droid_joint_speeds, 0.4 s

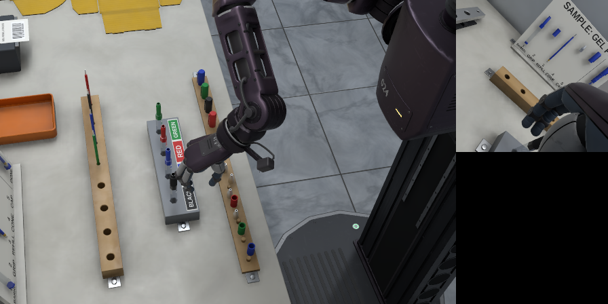R joints 107 15 -122 116 54 -72 115, 477 10 148, 2 -3 -100, 100 -6 2, 29, tips 12 19 105, 20 60 105, 5 60 106, -9 34 56, -18 33 50. Torso joints 673. Base. Camera 670 664 1146, -21 -57 -80, -96 27 6

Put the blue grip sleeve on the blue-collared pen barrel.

[-0.24, -0.54, -0.10, -0.06, -0.10, -0.15, 0.55, 0.64, 0.000, 0.000, 0.000, 0.000, 0.000, 0.000, 0.000, 0.000, 0.000, 0.000, 0.000, 0.000, 0.000, 0.000, 0.000, -0.002, 0.000, 0.000, 0.000]
